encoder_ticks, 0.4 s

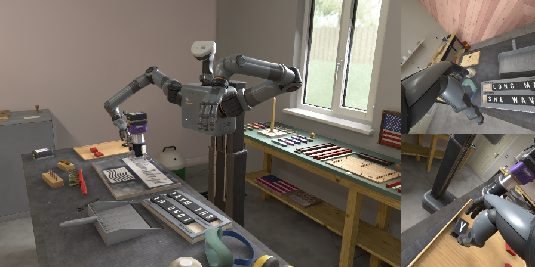R joints 79 120 -122 90 146 -79 -135, 221 -581 47, 0 2 -100, -7 100 2, 55, tips 17 11 123, 27 82 125, 6 82 125, -13 40 66. L joints 69 133 -52 115 -77 70 -145, 427 412 374, 0 1 -100, -90 -43 -1, 96, tips 17 13 122, 29 -106 123, 6 -107 125, -18 -107 121. Torso joints 720. Base. Camera 1280 1308 674, -65 -72 -27, -74 67 1
2949,3412,663,3072,3714,1154,510,55,17,11,123,27,82,125,6,82,125,-13,40,66,2835,3563,1456,3362,1172,2845,403,96,17,13,122,29,-106,123,6,-107,125,-18,-107,121,720,0,0,2048

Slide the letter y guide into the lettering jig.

2943,3391,647,3059,3730,1169,494,54,17,11,123,27,82,125,6,82,125,-13,40,67,2834,3562,1457,3361,1171,2846,404,96,17,13,122,29,-106,123,6,-107,125,-18,-107,121,720,0,0,2048
